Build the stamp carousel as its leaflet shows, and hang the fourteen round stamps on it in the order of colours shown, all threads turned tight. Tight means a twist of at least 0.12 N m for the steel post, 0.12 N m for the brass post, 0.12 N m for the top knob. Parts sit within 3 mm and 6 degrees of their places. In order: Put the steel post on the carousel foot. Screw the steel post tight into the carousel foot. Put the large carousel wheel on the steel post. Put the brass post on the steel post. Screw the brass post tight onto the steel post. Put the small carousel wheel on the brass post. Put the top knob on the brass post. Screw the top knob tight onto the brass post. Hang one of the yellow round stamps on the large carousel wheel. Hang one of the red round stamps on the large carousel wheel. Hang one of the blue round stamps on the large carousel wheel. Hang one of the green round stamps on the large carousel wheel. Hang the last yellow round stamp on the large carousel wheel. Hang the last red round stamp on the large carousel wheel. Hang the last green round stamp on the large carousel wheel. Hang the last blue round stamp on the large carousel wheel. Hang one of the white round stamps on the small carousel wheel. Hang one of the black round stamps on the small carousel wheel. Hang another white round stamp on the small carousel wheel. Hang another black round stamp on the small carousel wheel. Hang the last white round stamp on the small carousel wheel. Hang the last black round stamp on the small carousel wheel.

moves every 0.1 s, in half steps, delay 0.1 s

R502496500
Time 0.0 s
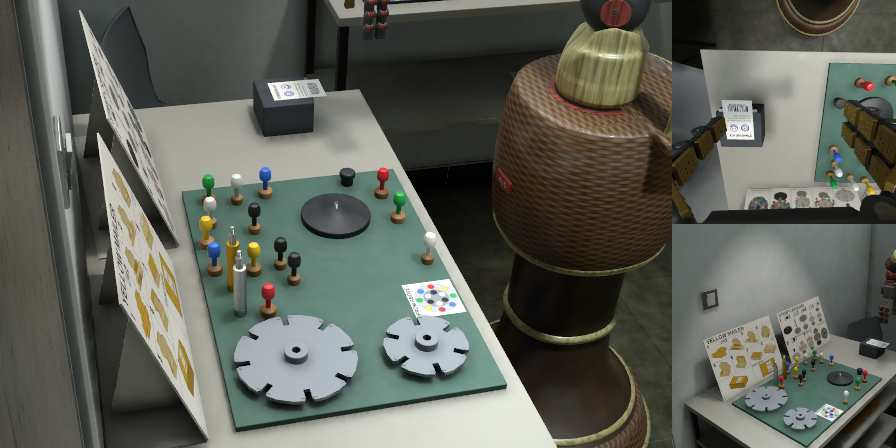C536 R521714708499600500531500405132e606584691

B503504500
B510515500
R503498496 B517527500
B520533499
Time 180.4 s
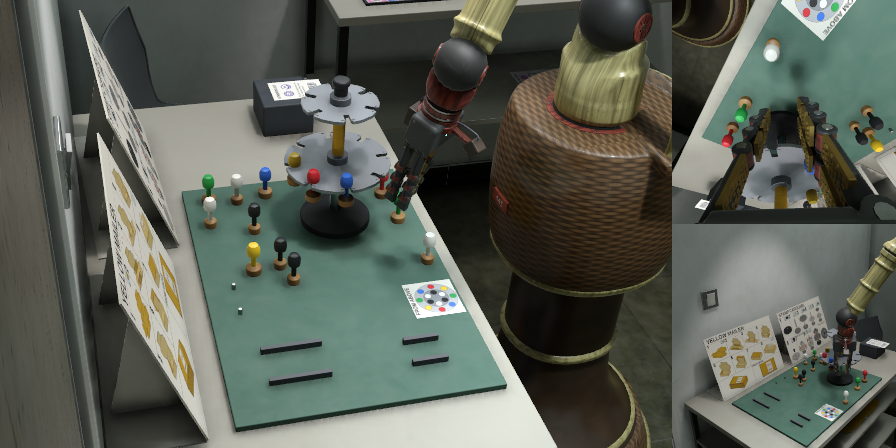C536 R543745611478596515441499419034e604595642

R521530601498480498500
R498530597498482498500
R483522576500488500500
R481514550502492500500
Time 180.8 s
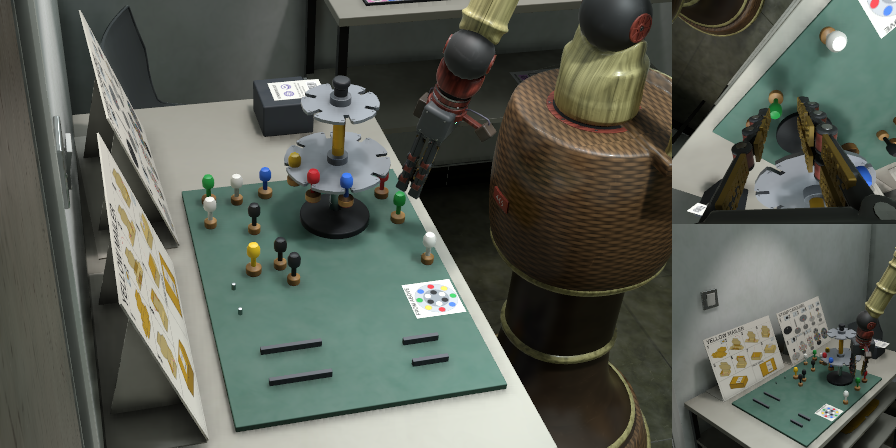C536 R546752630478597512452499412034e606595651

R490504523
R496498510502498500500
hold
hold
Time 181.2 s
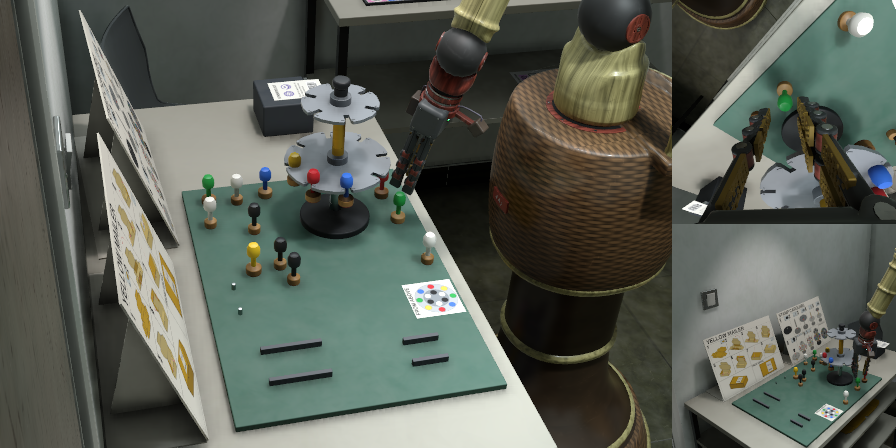C536 R544753634477597512454500411034e605596652

R502498502
R500504502
R500514502
R496526501
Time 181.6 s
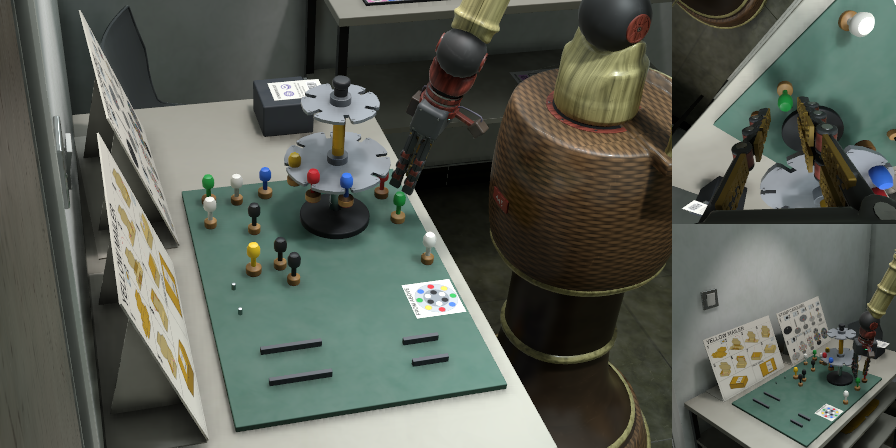C536 R544754635477597512454500411034e604596652

R493536503
R493538505
R495532505
R497518506498500502484
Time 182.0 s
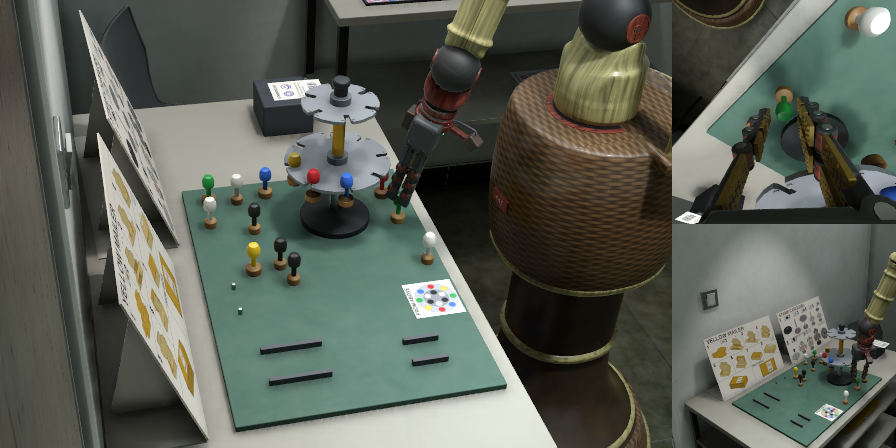C536 R543761635477597512454501411034e600601650

R499508506
hold
hold
hold
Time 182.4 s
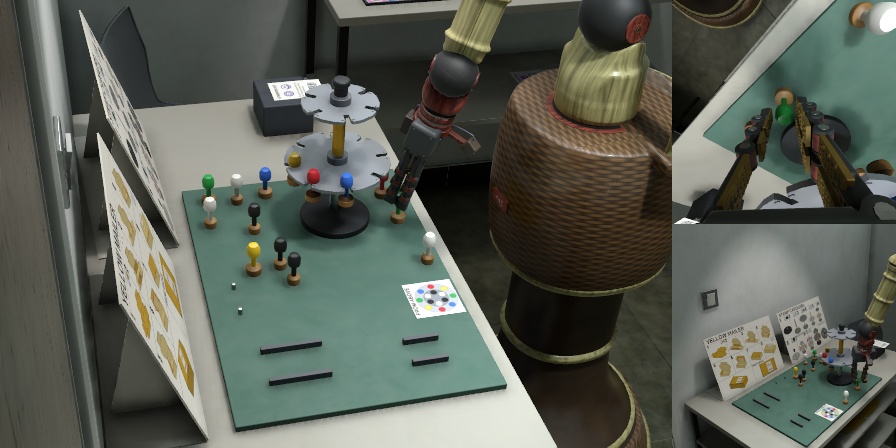C536 R542764635477597511454500411025e599603650

hold
hold
R502498502
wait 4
R502500502
hold
hold
R504486499
R511470494500498500500
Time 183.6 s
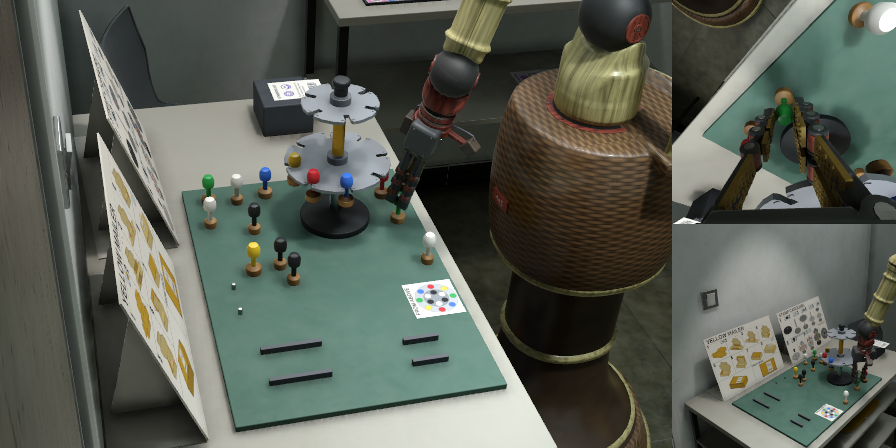C536 R542764635477597512454500411022e599603650

R522446477500496500500
R533434463500496500500
R525432449500494500500
R507440448500494498500
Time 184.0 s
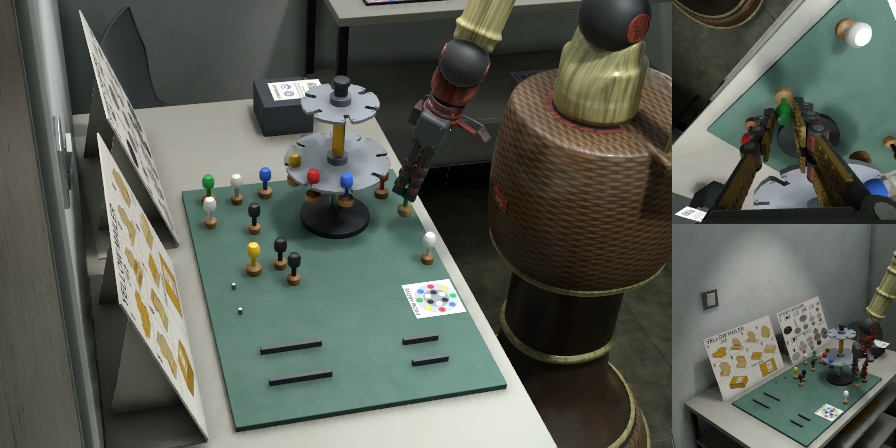C536 R546755631476596511456499410022e606597651

R471442455500494498500
R446442462500494498500e482480487
R441452476e479486490
R459468489e483490493
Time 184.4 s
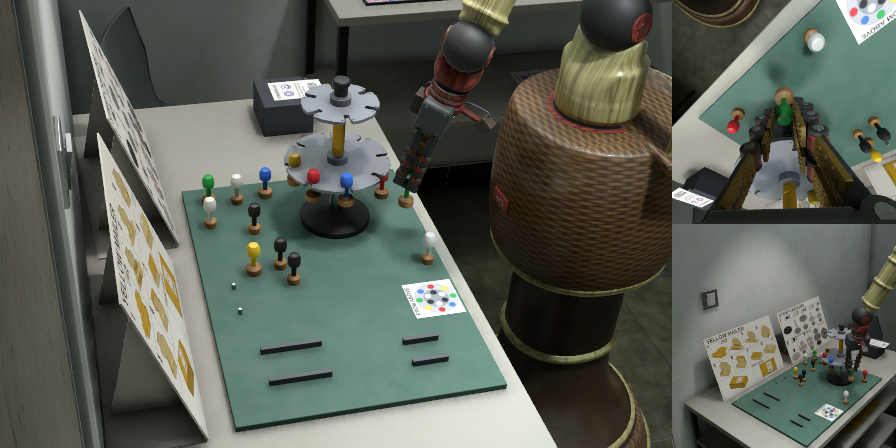C536 R542743621476597511460500408022e608592650

R484486499
R496490499
hold
hold
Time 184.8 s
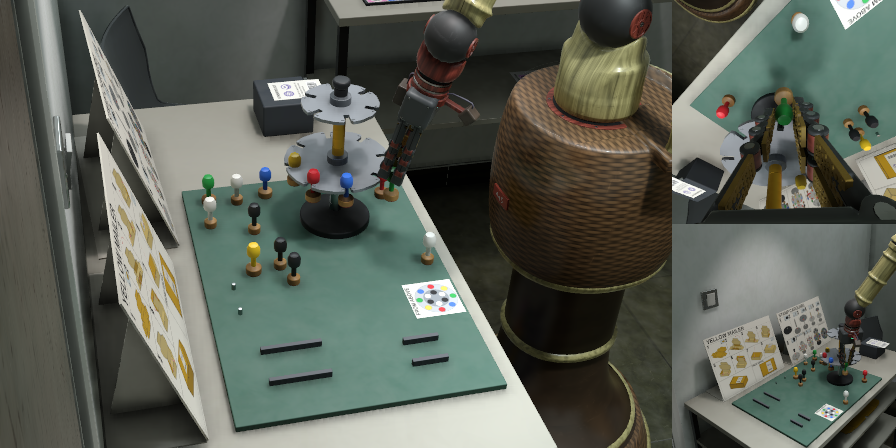C536 R537740620476597511460500408022e606590650

hold
R493498507498498500500
R488498512
R481498517
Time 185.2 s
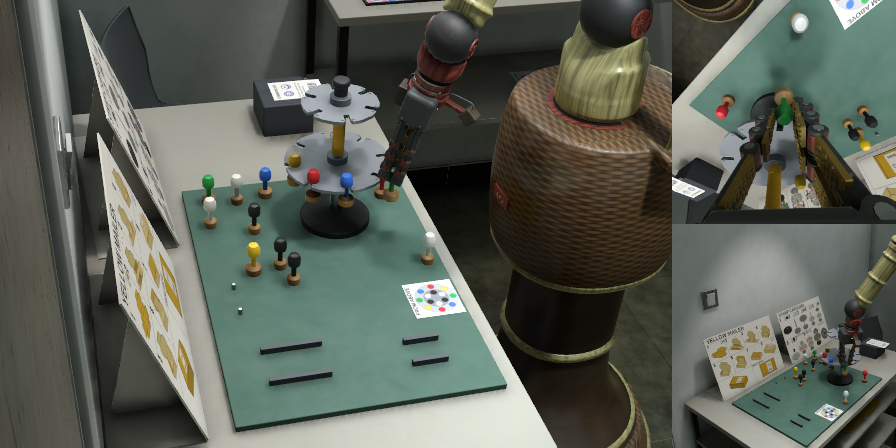C536 R536740619476597510461500408022e605591650

R479498519
R477498518
R479500519
R481502515
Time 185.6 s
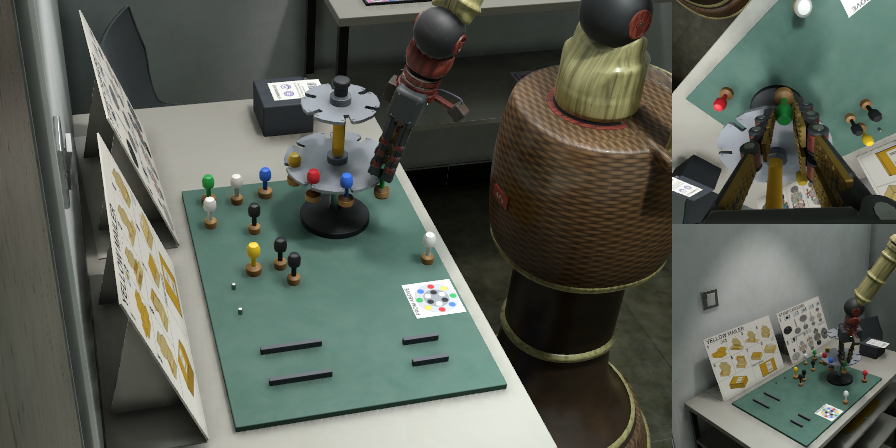C536 R532740623476597510461500408022e603591650

R485502514500500502512
R492502509
hold
R502500502
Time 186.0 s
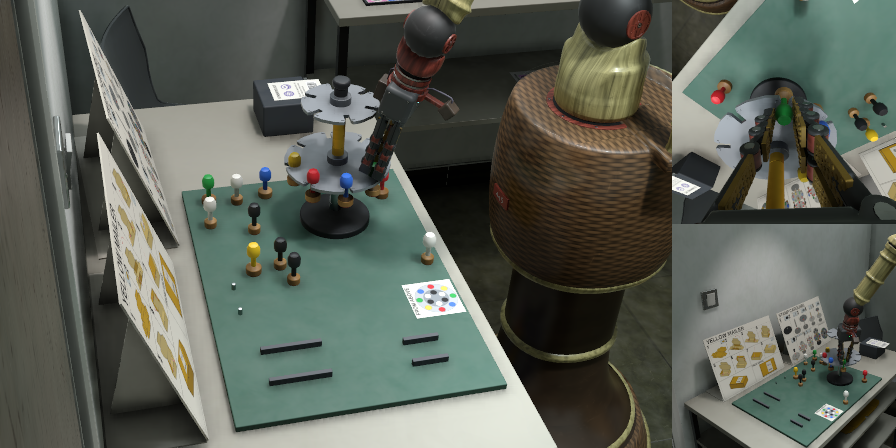C536 R528741625476597509461499408022e601592651

hold
hold
hold
hold
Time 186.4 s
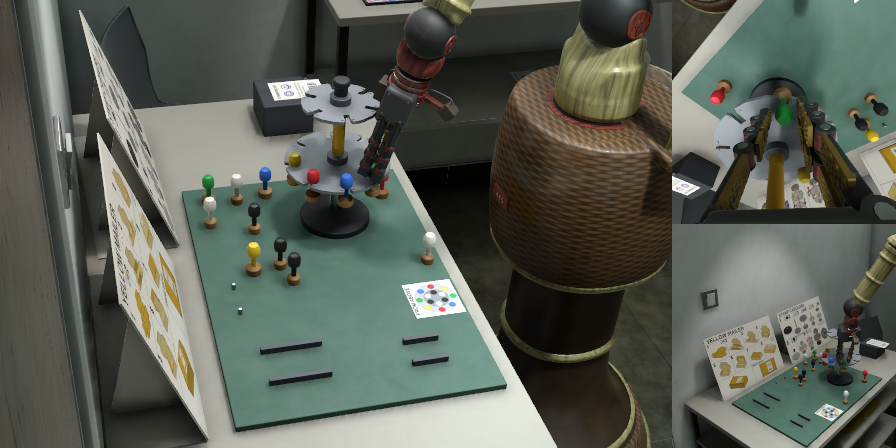C536 R528741625476597510461499408034e601592650

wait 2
R514494498
R530492491
R548490480
R558488469500498500500
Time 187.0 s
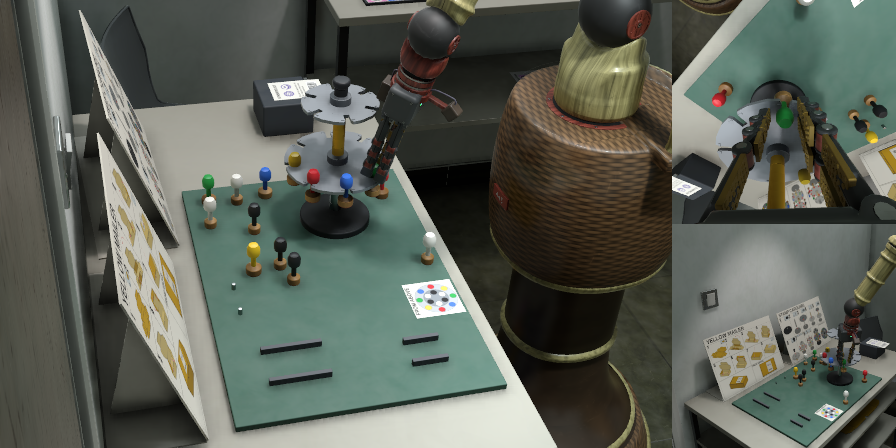C536 R531741624476597510461499408034e603591651

R551494448500490500500
R530504430500482500500
R492514417500476498500
R459518418498472498500
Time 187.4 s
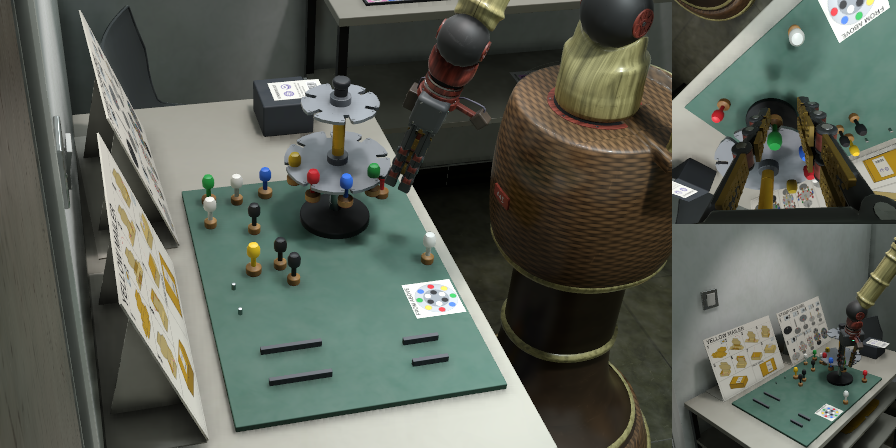C536 R540740614474596509467500406034e607591648

R429518429498470498500
R414518445498470500500
R401516461498470500500
R397516472498470502500
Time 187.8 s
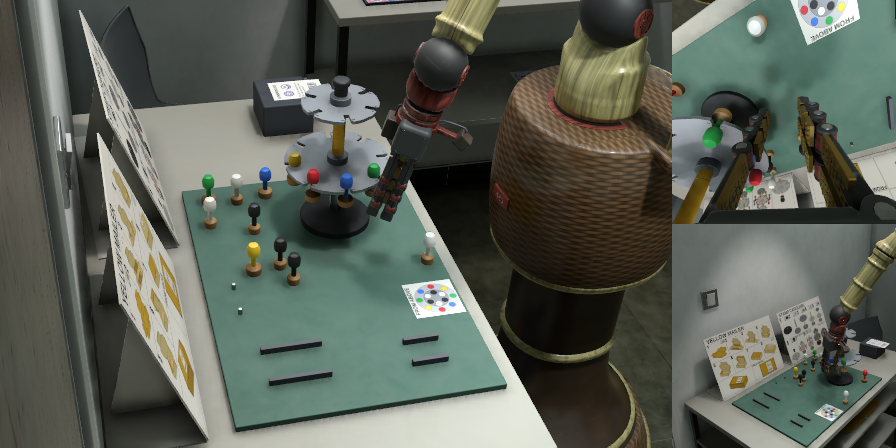C536 R528744599475597504486501401034e597596639

R391516484498470502500
R390516491498470502500
R389516499498470502500
R390516502498472502500
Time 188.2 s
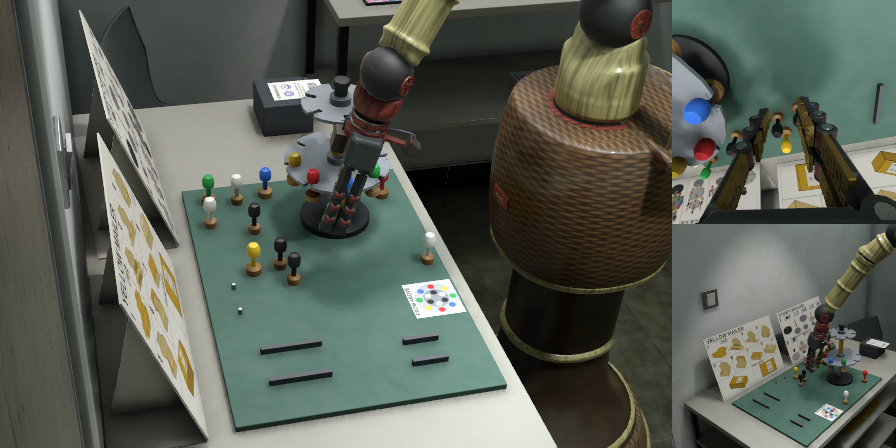C536 R507748594475597499506500400034e582602634

R394516504498472502500
R402514504500474502500
R424510503500480502500
R451504502500486502500
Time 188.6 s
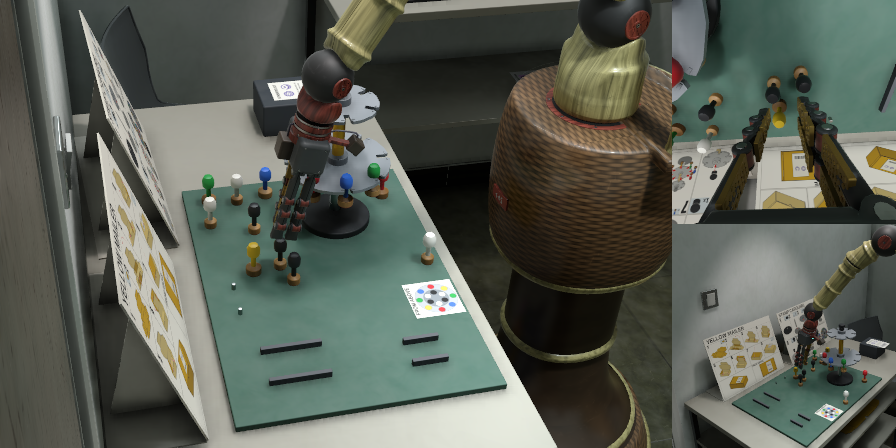C536 R486752594476597493525500403034e568611634

R477498504
hold
hold
hold
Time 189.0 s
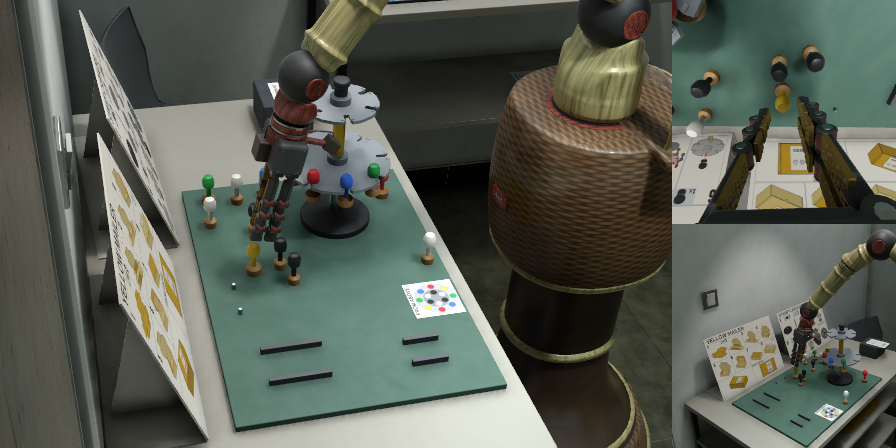C536 R479753594476597492531500405034e564613635

hold
R498508502
R496518501
R494532501
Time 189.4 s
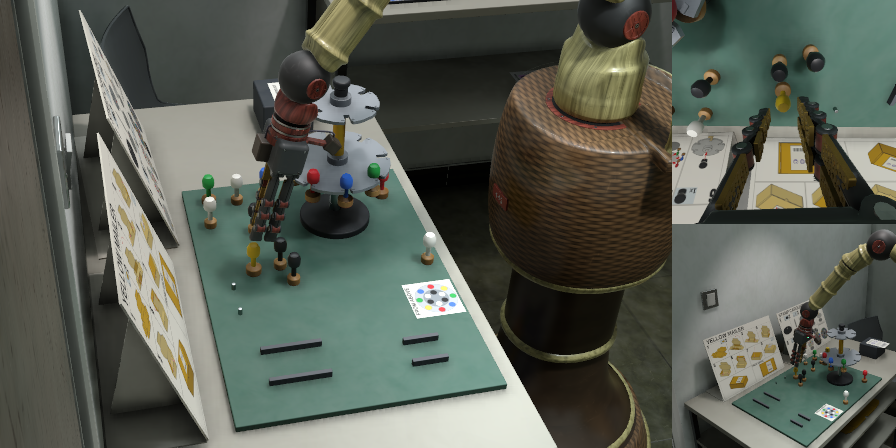C536 R479754594475597492531500405034e564614634

R492538501
R494534501
R496526501500500502484
R498512502
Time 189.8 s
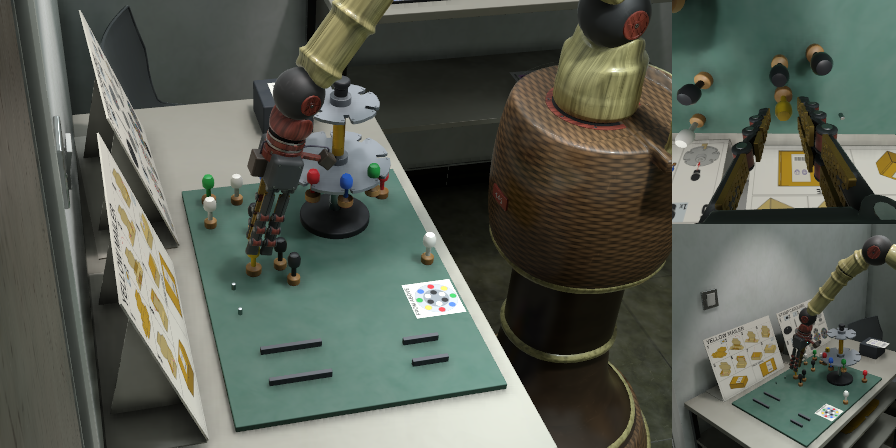C536 R477761594476597492531500405034e560619633

R500504502
hold
hold
hold
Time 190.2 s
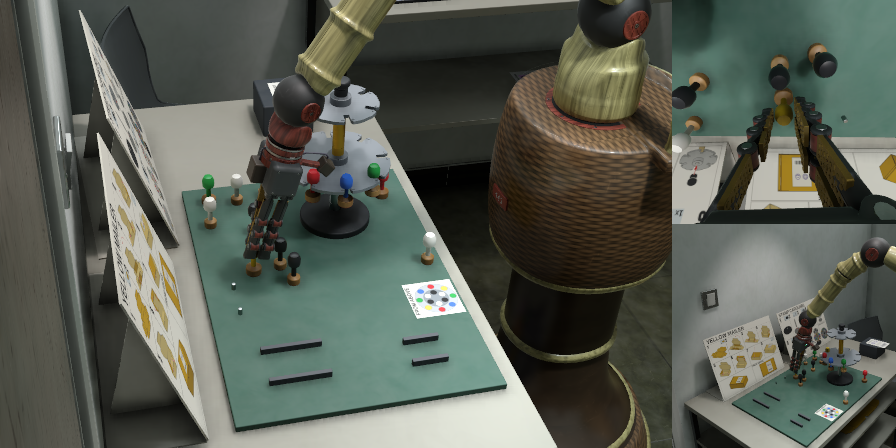C536 R477763594475597492531500405022e559620632

hold
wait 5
R502480502498498500500
R502458502498496500500
R502424502500492500500
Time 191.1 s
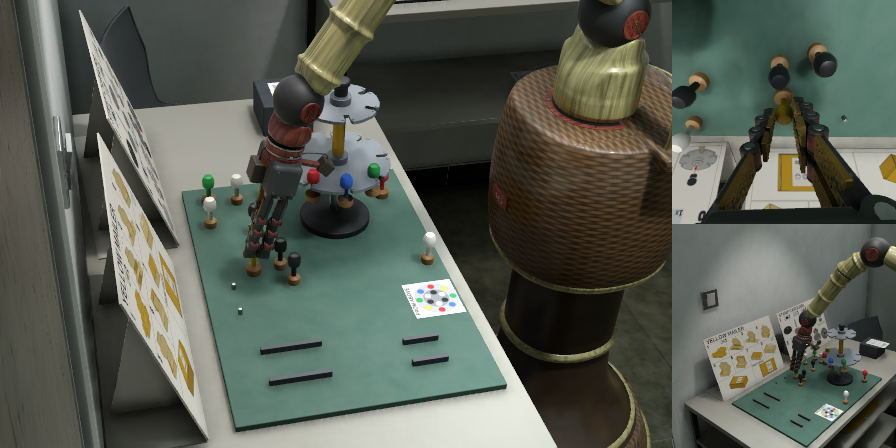C536 R477763594475597492531500405022e559620632

R504402503500490500500
R508386503500488500500
R515386505500486500500
R541408511500484498500
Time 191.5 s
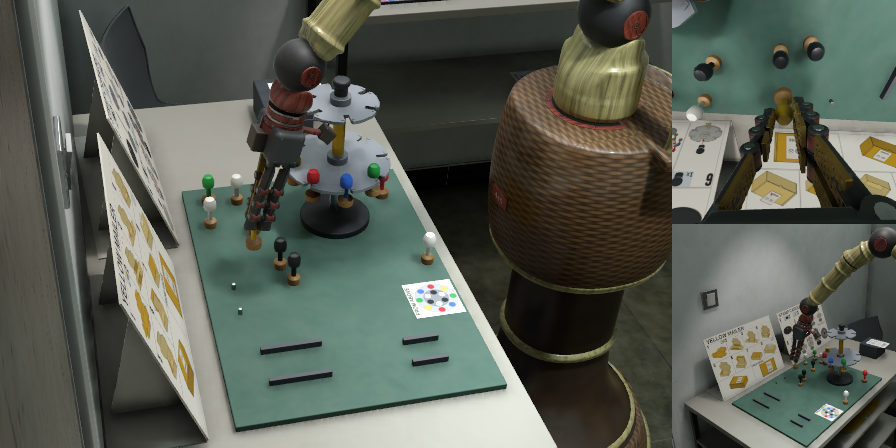C536 R477746594475596490537500407022e566610636

R568436518500484498500
R595470524500486498500
R609492525500486500500
R617506526500486498500
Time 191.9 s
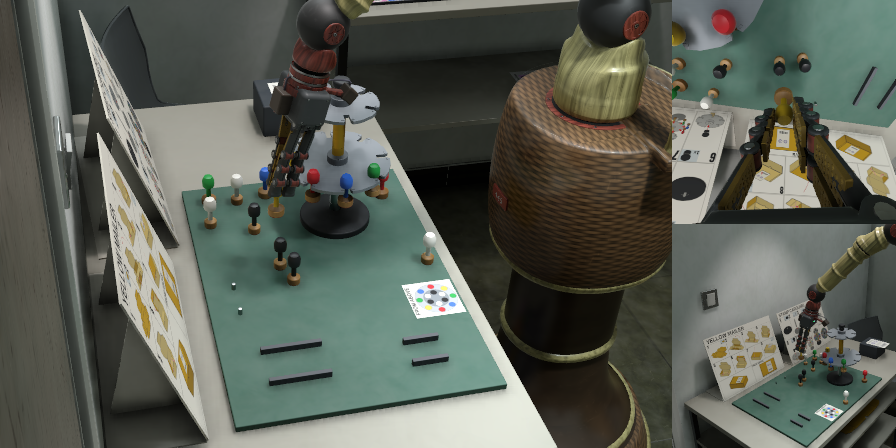C536 R489732596476596487547500412022e578599642

R617508526500486498500
R615508530500488498500
R614508534500488498500
R611508541500486498500
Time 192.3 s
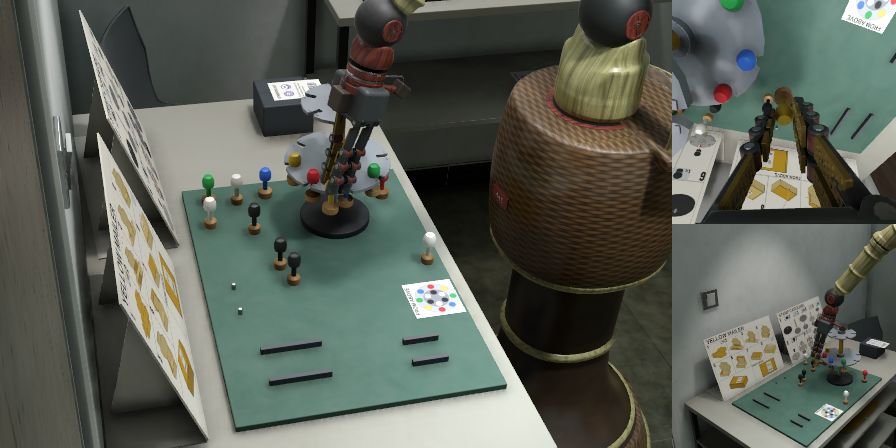C536 R512734601477596485555500416022e592592647

R605508550500486498500
R594508567500486498500
R584508581500486498500
R567508597500486498500
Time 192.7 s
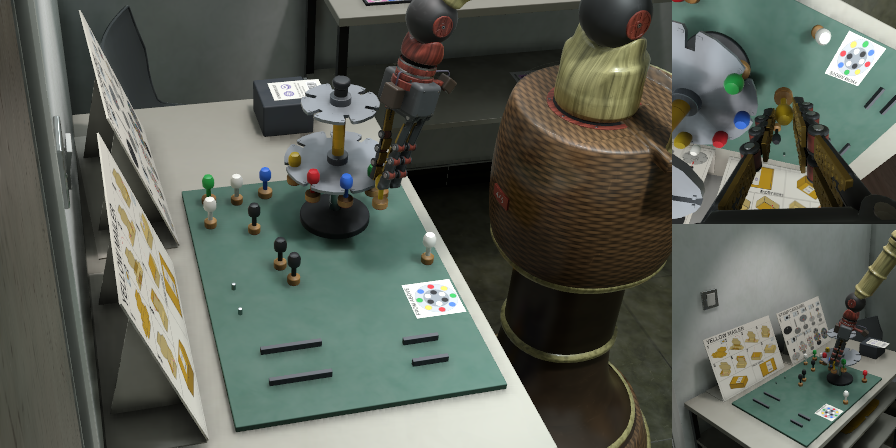C536 R533736611479596483562500422022e604587654

R547508605500486500500
R520508611500486500500
R498510607502488500500
R484506582502490498500
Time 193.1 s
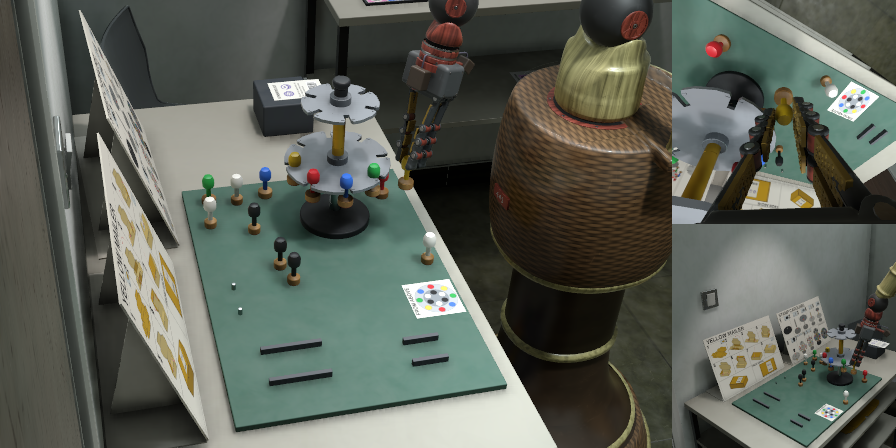C536 R543738631481596480570499429022e615587663

R482504556
R487500528
R498500512502500500500
hold
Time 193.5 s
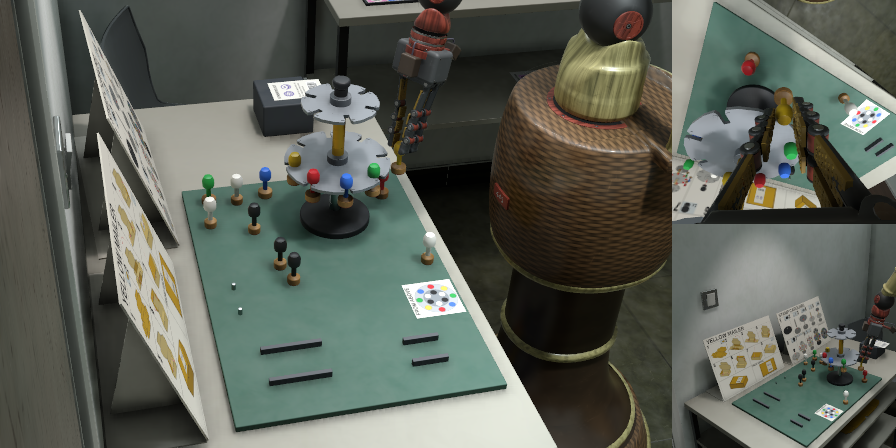C536 R540740643483596480573499432022e614589666

R502496500
hold
R494496501
R484498499
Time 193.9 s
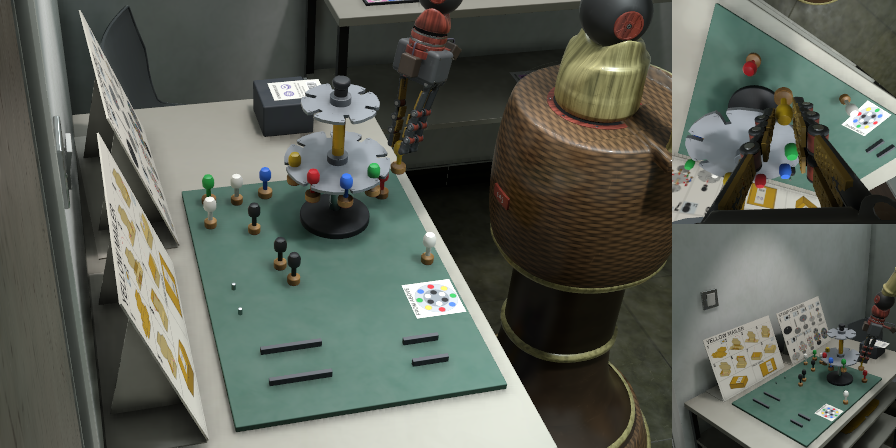C536 R540739643482596481573500432022e614589666

R474498496
R466498494
R466498494
R470500495
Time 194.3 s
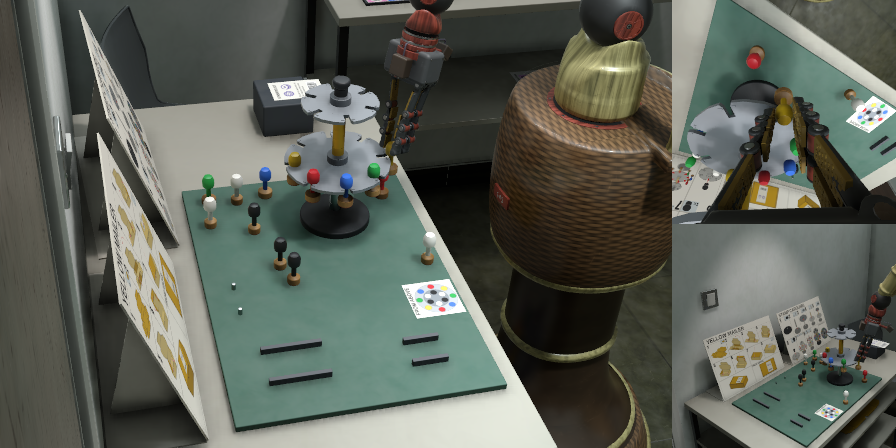C536 R536740642482597481573500432022e610590666

R480502497500498502512
hold
R500500502
hold
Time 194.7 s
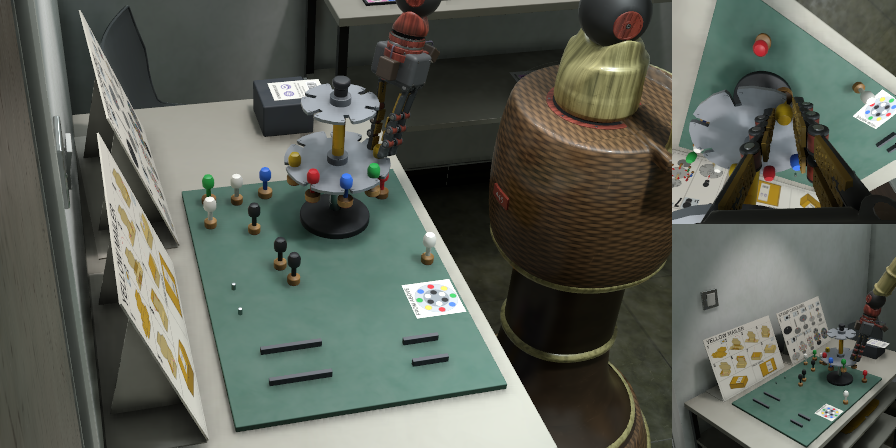C536 R531740641482597481574500433022e606591665

hold
hold
hold
hold
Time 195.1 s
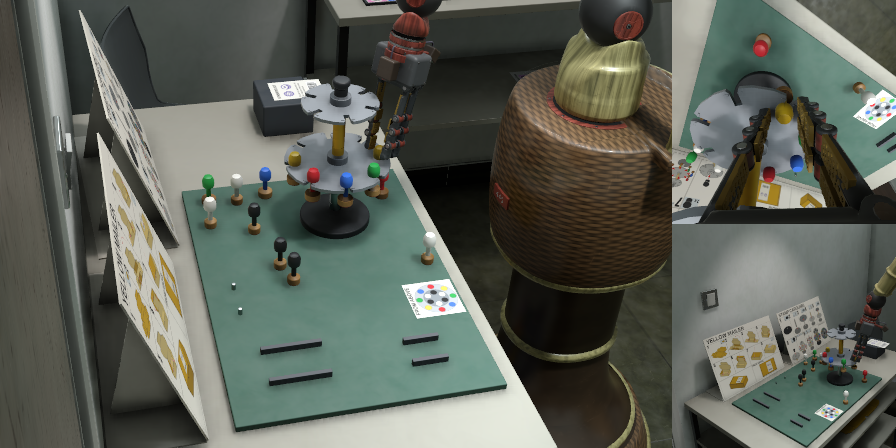C536 R531741641482596481574500433034e606591665

hold
hold
R512494512
R524492526
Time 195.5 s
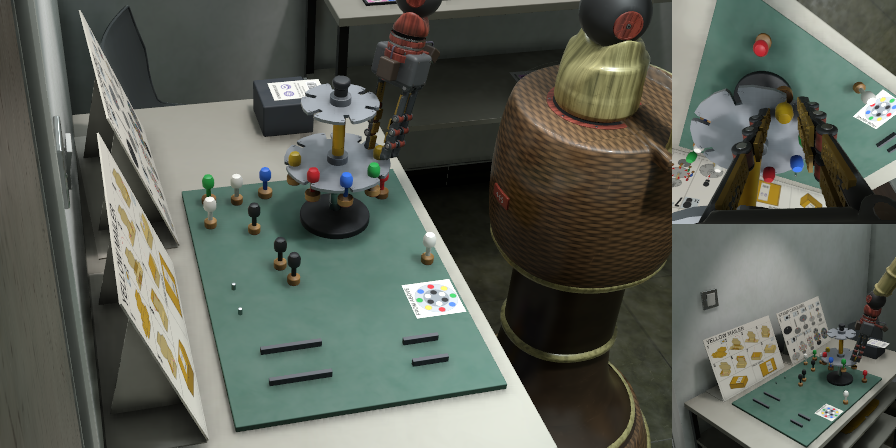C536 R531741641482596481574500433034e606591665

R539492543
R546494554500498500500
R533512554500488500500e506504515
R512532547500480500500
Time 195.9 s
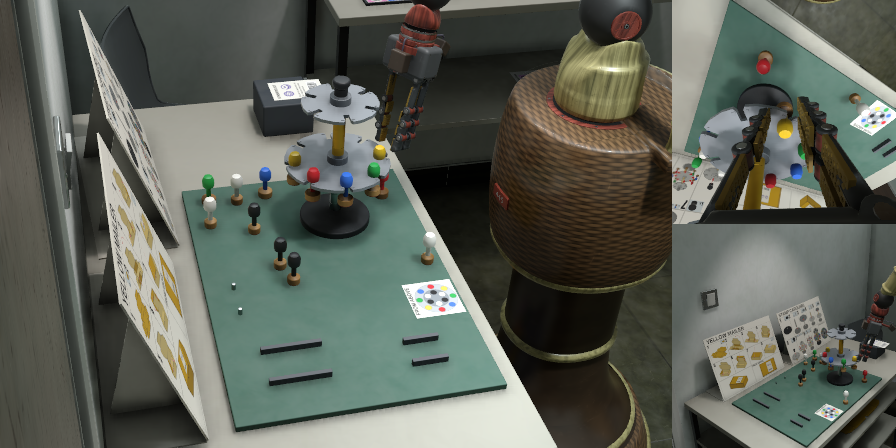C536 R537740648482596480574500433034e613590668

R491554541500472498500
R481560539502468498500
R482548532502472500500
R490530521500482502500
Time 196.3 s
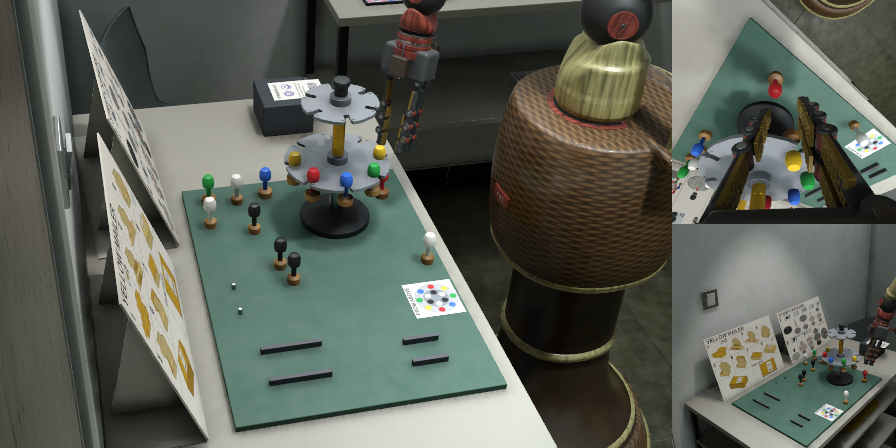C536 R537749657487596477585499447034e605596671

R498512510500492502500
hold
hold
hold
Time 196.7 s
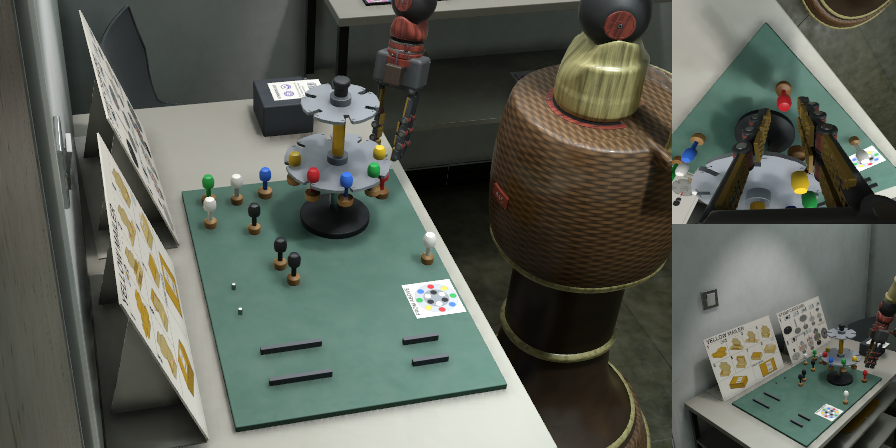C536 R535753659488596476589500455034e601599672

hold
hold
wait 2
R500498500
hold
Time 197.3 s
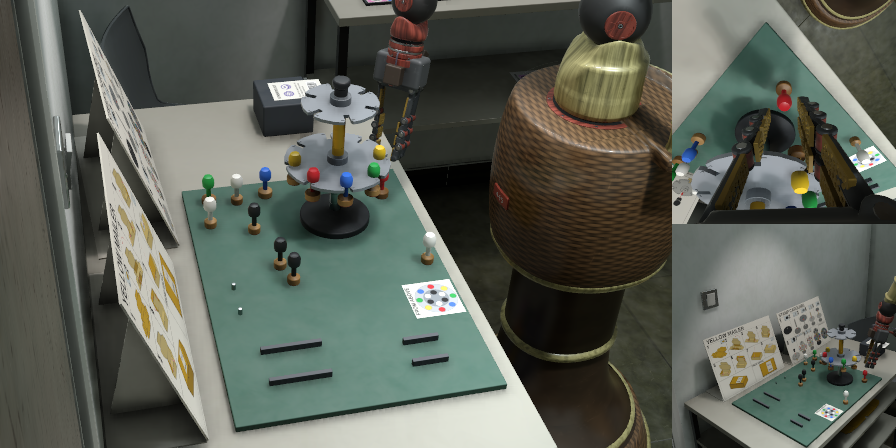C536 R535753659488596476589500454034e601599672

hold
R502496500
hold
R502502500
R502512498
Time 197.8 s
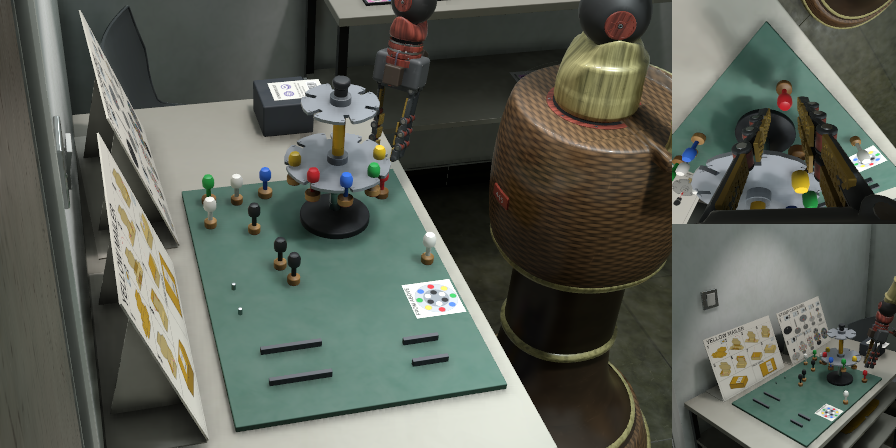C536 R535753659488596476589500454034e600599672

R503526496
R501536494
R499538494502500500500
R499532494
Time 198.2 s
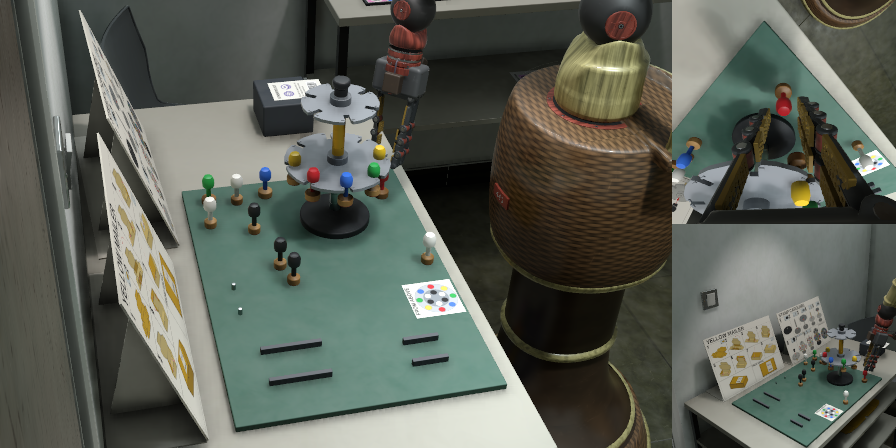C536 R535758658488596476589500454034e597602672

R499520496500500500484
hold
R500500500
hold
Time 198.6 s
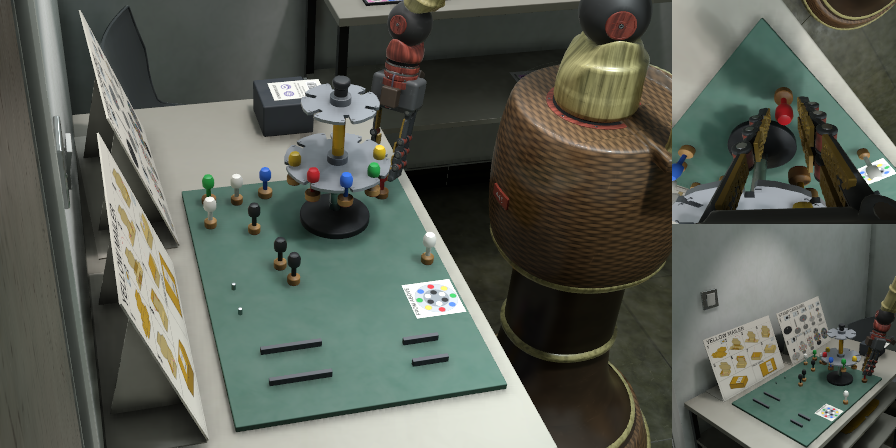C536 R534763657488597477589500455034e594606671

hold
hold
hold
hold
R503482505500498500500
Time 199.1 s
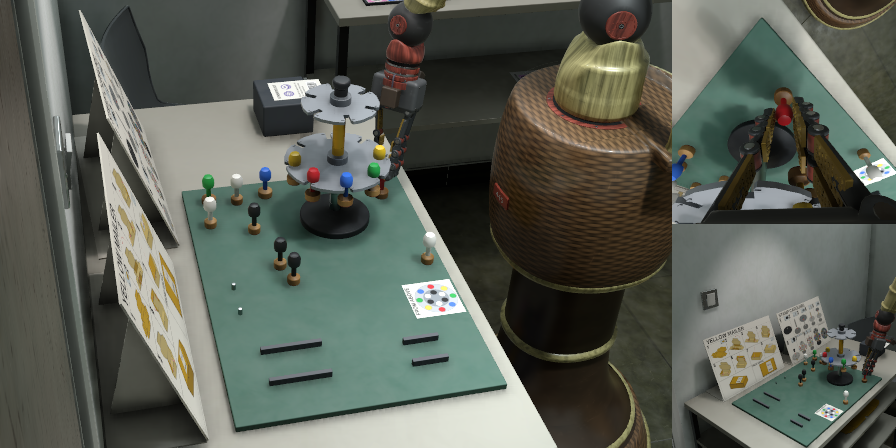C536 R534764657488597477589500455022e594606671

R507464509
R507432517500496500500
R507412521500494500500
R486402520500492500500
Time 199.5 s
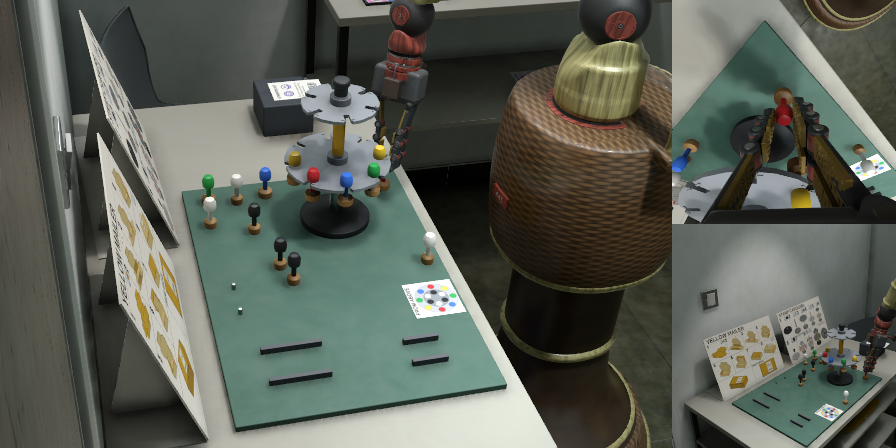C536 R535757659488597477590500456022e598602672

R469412515500492498500
R458438507
R463464502500496498500
R478484498
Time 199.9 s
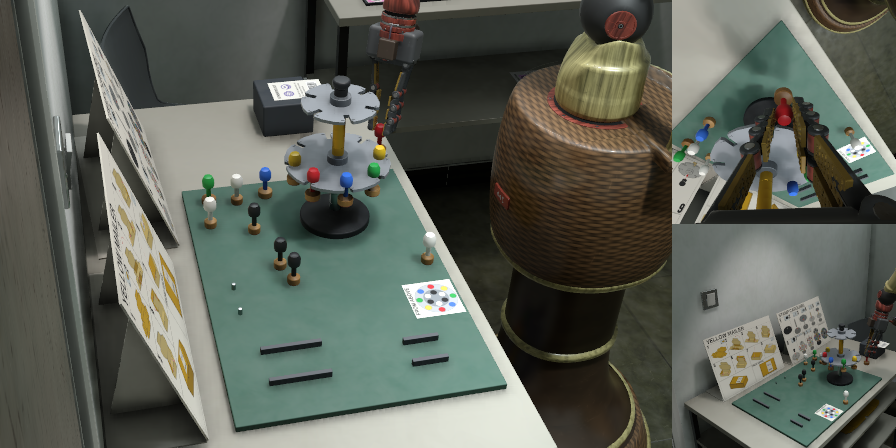C536 R531741662490597476592500460022e604594672

hold
hold
hold
hold
